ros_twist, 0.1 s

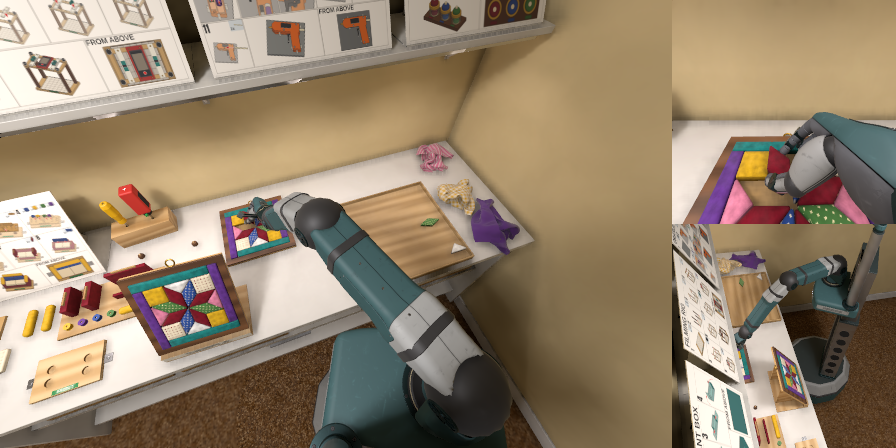R 541 602 44, -9 63 -77, 99 15 0, 20, tips 15 24 124, 15 73 125, 7 45 67. Base. Head 9 56. Camera 10 184 864, 55 9 -83, 15 -99 0

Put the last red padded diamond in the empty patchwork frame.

twist: {linear: {x: 0.001, y: -0.003, z: -0.047}, angular: {x: 0.00, y: 0.00, z: 0.00}}
gripper: {position: 0.005}
thumb: {thumb_x: 0.000, thumb_y: 0.000, thumb_z: 0.000}
index: {index_x: 0.000, index_y: 0.000, index_z: 0.000}
middle: {middle_x: 0.000, middle_y: 0.000, middle_z: 0.000}
cmd_vel: {linear: {x: 0.000, y: 0.000}, angular: {z: 0.00}}
head: {pan: 0.00, tilt: 0.00}
